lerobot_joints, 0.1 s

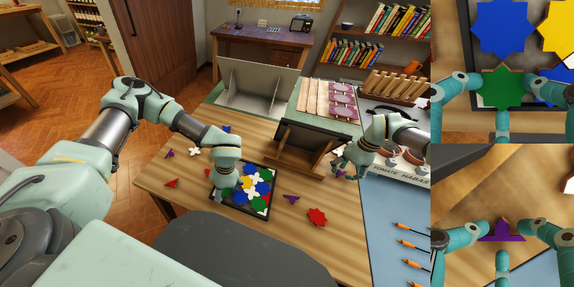R joints 87 24 -118 44 -93 80 -114, 647 -294 25, 0 0 -100, 31 -95 0, 38, tips 0 -26 146, 24 14 147, -24 14 146. L joints 86 31 -110 123 -132 87 10, 378 117 32, 0 0 -100, 51 -86 0, 50, tips 0 33 146, 29 -16 146, -29 -16 146. Torso joints 367. Base. Head 23 47. Camera 100 31 600, 62 26 -74, 39 -92 0
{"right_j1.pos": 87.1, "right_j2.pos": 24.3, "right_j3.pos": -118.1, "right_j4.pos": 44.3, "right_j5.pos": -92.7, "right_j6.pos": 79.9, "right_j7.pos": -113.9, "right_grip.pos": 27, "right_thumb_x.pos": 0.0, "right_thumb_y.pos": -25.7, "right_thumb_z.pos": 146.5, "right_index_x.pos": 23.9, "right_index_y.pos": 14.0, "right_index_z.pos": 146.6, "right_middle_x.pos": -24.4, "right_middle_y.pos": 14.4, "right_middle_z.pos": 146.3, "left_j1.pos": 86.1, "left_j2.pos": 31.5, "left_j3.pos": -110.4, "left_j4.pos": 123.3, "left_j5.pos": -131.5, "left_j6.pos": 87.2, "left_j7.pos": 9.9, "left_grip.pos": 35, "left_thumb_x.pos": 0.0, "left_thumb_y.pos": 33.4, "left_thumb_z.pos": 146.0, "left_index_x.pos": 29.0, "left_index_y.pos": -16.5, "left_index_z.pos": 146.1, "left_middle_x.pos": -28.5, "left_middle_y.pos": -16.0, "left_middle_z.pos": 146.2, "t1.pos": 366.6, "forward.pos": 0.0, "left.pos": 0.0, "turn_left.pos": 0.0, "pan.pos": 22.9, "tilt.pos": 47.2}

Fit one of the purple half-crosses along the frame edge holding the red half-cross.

{"right_j1.pos": 86.3, "right_j2.pos": 24.0, "right_j3.pos": -117.9, "right_j4.pos": 43.6, "right_j5.pos": -92.6, "right_j6.pos": 79.3, "right_j7.pos": -114.0, "right_grip.pos": 21, "right_thumb_x.pos": 0.0, "right_thumb_y.pos": -20.7, "right_thumb_z.pos": 146.5, "right_index_x.pos": 20.8, "right_index_y.pos": 11.6, "right_index_z.pos": 146.6, "right_middle_x.pos": -20.4, "right_middle_y.pos": 12.4, "right_middle_z.pos": 146.3, "left_j1.pos": 86.1, "left_j2.pos": 31.5, "left_j3.pos": -110.4, "left_j4.pos": 123.3, "left_j5.pos": -131.6, "left_j6.pos": 87.2, "left_j7.pos": 10.0, "left_grip.pos": 25, "left_thumb_x.pos": 0.0, "left_thumb_y.pos": 24.9, "left_thumb_z.pos": 143.5, "left_index_x.pos": 17.7, "left_index_y.pos": -10.5, "left_index_z.pos": 142.7, "left_middle_x.pos": -18.5, "left_middle_y.pos": -10.4, "left_middle_z.pos": 142.8, "t1.pos": 366.6, "forward.pos": 0.0, "left.pos": 0.0, "turn_left.pos": 0.0, "pan.pos": 22.8, "tilt.pos": 47.2}
